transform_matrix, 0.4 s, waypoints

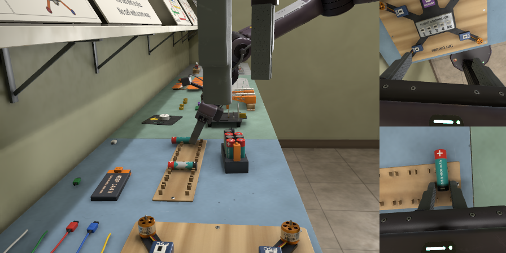R 698 -138 23, 40 15 -91, 34 -94 0, 26. L 378 389 289, 0 0 -100, 0 -100 0, 110. Base. Camera 286 672 333, 44 -85 -29, -89 -45 -4
right matrix: 0.853 0.339 0.396 0.698 0.306 -0.941 0.147 -0.138 0.422 -0.004 -0.906 0.023; gripper: 0.026
left matrix: 1.000 -0.001 -0.003 0.378 -0.001 -1.000 -0.002 0.389 -0.003 0.002 -1.000 0.289; gripper: 0.110
base: 0.000 0.000 0.000

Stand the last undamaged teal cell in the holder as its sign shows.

right matrix: 0.854 0.339 0.396 0.691 0.305 -0.941 0.148 -0.140 0.422 -0.005 -0.906 0.022; gripper: 0.012
left matrix: 1.000 0.000 -0.001 0.378 0.000 -1.000 -0.001 0.389 -0.001 0.001 -1.000 0.289
